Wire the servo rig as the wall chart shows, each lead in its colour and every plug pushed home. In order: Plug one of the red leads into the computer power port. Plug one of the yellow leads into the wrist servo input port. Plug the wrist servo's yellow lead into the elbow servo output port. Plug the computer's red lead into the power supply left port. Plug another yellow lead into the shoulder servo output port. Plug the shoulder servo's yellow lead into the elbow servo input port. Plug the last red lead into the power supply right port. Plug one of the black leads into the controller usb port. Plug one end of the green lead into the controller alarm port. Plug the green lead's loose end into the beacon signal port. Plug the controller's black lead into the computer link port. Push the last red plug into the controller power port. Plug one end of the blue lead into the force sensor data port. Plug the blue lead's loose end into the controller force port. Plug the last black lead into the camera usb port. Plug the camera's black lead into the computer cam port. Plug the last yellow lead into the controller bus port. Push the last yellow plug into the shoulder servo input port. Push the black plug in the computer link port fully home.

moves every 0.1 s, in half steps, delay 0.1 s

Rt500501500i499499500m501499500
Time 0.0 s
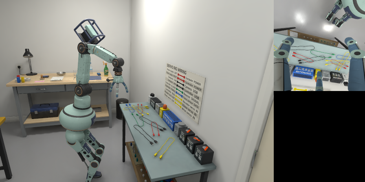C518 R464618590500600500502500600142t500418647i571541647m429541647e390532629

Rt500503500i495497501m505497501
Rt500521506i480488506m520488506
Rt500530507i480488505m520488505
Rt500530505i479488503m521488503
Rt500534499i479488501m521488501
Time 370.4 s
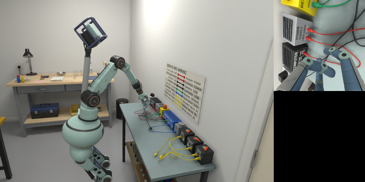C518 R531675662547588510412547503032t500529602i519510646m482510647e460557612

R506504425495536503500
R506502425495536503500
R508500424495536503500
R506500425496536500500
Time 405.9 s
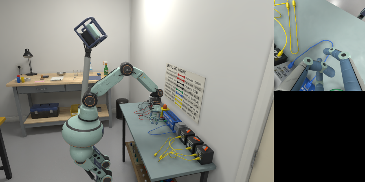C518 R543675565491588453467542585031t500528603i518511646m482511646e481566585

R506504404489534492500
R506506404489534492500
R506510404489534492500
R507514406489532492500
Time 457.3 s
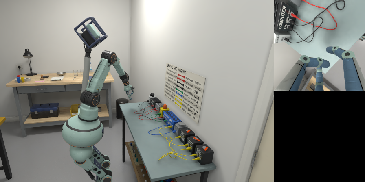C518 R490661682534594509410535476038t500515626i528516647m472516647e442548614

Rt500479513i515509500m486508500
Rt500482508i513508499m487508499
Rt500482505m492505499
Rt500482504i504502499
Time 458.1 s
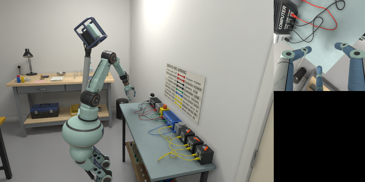C518 R490661682534594509410535476081t500463647i547527647m453527647e442548614

hold
hold
hold
hold
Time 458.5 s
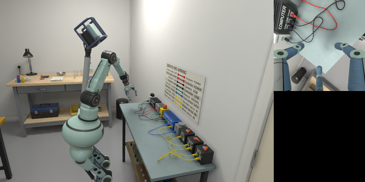C518 R490661682534594509410535476092t500446647i547527647m453527647e442548614

hold
hold
hold
hold
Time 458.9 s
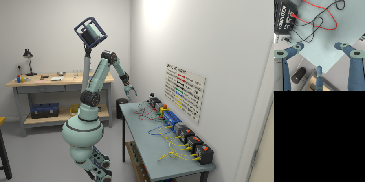C518 R490661682534594509410535476092t500446647i547527647m453527647e442548614

hold
hold
hold
hold
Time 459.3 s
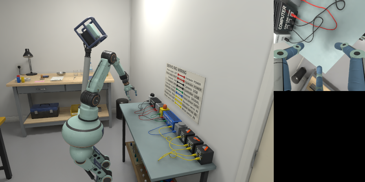C518 R490661682534594509410535476092t500446647i547527647m453527647e442548614

done
